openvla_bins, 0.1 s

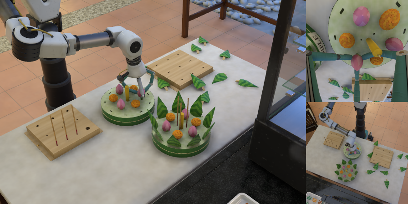R -45 -18 1647, 14 70 70, -22 -67 71, 28, tips 0 -21 167, 18 11 167, -18 10 167. Base. Camera 1056, -1 -78 -62

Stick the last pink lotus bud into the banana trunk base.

128 130 129 128 128 128 20 128 128 128 128 128 128 128 128 128 128 128 128
